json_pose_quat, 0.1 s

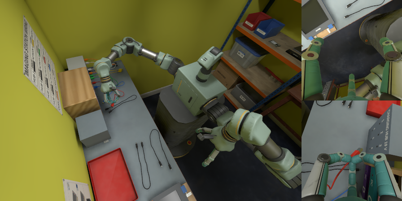R 539 -198 926, 4 59 -80, 94 -29 -17, 2, tips 0 -9 133, 7 4 129, -7 6 133. L 270 335 1125, 0 0 -100, 0 -100 0, 142, tips 0 82 147, 71 -41 147, -71 -41 147. Base. Camera 630 328 1714, -34 -45 -82, -86 49 9
{"right": {"position": [0.539, -0.198, 0.926], "rotation": [0.244, -0.779, -0.542, -0.198], "gripper": 0.002, "thumb": [0.000, -0.009, 0.133], "index": [0.007, 0.004, 0.129], "middle": [-0.007, 0.006, 0.133]}, "left": {"position": [0.270, 0.335, 1.125], "rotation": [0.001, -1.000, 0.000, -0.001], "gripper": 0.142, "thumb": [0.000, 0.082, 0.147], "index": [0.071, -0.041, 0.147], "middle": [-0.071, -0.041, 0.147]}, "base": [0.000, 0.000, 0.000]}

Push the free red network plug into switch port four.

{"right": {"position": [0.537, -0.237, 0.940], "rotation": [0.310, -0.822, -0.437, -0.194], "gripper": 0.000, "thumb": [0.000, -0.003, 0.128], "index": [0.004, 0.002, 0.127], "middle": [0.002, -0.001, 0.126]}, "left": {"position": [0.270, 0.335, 1.126]}}
